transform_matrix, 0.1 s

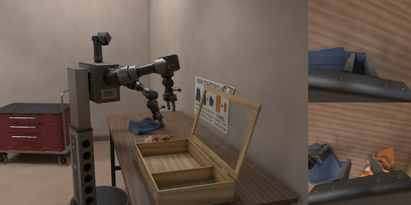R 484 -319 214, 17 0 -99, 0 -100 0, 51. L 560 -90 18, 42 -10 -90, -25 -97 -1, 29. Base. Camera -738 -1956 717, 53 82 -22, 84 -55 -1
right matrix: 0.985 0.001 0.172 0.484 0.001 -1.000 0.002 -0.319 0.172 -0.001 -0.985 0.214; gripper: 0.051
left matrix: 0.874 -0.249 0.416 0.560 -0.227 -0.968 -0.102 -0.090 0.429 -0.005 -0.903 0.018; gripper: 0.029
base: 0.000 0.000 0.000

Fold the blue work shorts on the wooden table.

right matrix: 0.985 0.001 0.172 0.485 0.001 -1.000 0.002 -0.319 0.172 -0.002 -0.985 0.214
left matrix: 0.874 -0.249 0.416 0.561 -0.227 -0.968 -0.102 -0.091 0.429 -0.005 -0.903 0.016; gripper: 0.032
base: 0.000 0.000 -0.001
